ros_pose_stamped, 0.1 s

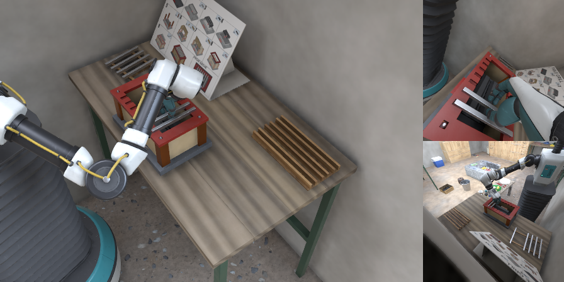R 436 -361 152, 5 1 -100, 26 96 2, 15, tips 15 31 124, 24 62 125, 6 62 126, -10 41 63, -21 39 56. Base. Camera -196 -1030 1071, 51 41 -76, 62 -78 0
pose: {position: {x: 0.4357, y: -0.3607, z: 0.1525}, orientation: {x: 0.133, y: 0.991, z: 0.008, w: 0.024}}
gripper: {position: 0.0153}
thumb: {thumb_x: 0.0151, thumb_y: 0.0315, thumb_z: 0.1242}
index: {index_x: 0.0241, index_y: 0.0616, index_z: 0.1253}
middle: {middle_x: 0.0064, middle_y: 0.0618, middle_z: 0.1255}
ring: {ring_x: -0.0100, ring_y: 0.0409, ring_z: 0.0632}
little: {little_x: -0.0214, little_y: 0.0391, little_z: 0.0564}
base: {forward: 0.0000, left: 0.0000, turn_left: 0.000}

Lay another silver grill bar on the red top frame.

pose: {position: {x: 0.4448, y: -0.3507, z: 0.1697}, orientation: {x: 0.124, y: 0.991, z: 0.012, w: 0.045}}
gripper: {position: 0.0188}
thumb: {thumb_x: 0.0151, thumb_y: 0.0300, thumb_z: 0.1242}
index: {index_x: 0.0233, index_y: 0.0641, index_z: 0.1253}
middle: {middle_x: 0.0064, middle_y: 0.0635, middle_z: 0.1255}
ring: {ring_x: -0.0100, ring_y: 0.0409, ring_z: 0.0648}
little: {little_x: -0.0216, little_y: 0.0391, little_z: 0.0577}
base: {forward: -0.0002, left: -0.0002, turn_left: 0.000}
